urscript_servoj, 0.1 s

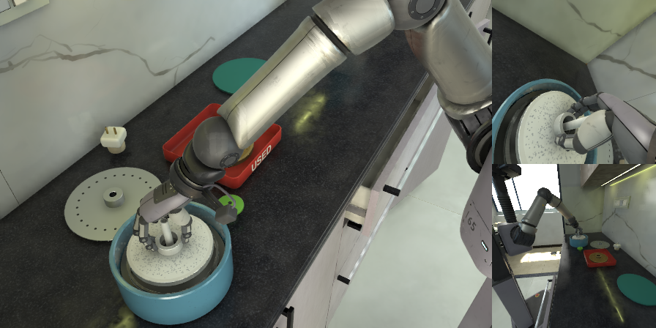R joints 146 -5 8 98 -21 -12 25, 578 -69 925, 0 0 -100, 100 7 0, 34, tips 13 13 105, 20 60 105, 6 61 105, -9 36 47. Torso joints 691. Base. Camera 467 378 1492, -3 -73 -68, -100 7 -3
servoj([2.5427, -0.0929, 0.1469, 1.7041, -0.3600, -0.2030, 0.4312])
rq_move(147)
set_thumb([0.013, 0.013, 0.105])
set_index([0.020, 0.060, 0.105])
set_middle([0.006, 0.061, 0.105])
set_ring([-0.009, 0.036, 0.047])
set_torso([0.691])
set_base([0.000, 0.000, 0.0000])

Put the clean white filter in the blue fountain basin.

servoj([2.5387, -0.0959, 0.1452, 1.7041, -0.3595, -0.1987, 0.4327])
rq_move(196)
set_thumb([0.014, 0.038, 0.098])
set_index([0.019, 0.049, 0.103])
set_middle([0.004, 0.046, 0.100])
set_ring([-0.008, 0.035, 0.047])
set_base([0.000, 0.000, 0.0001])
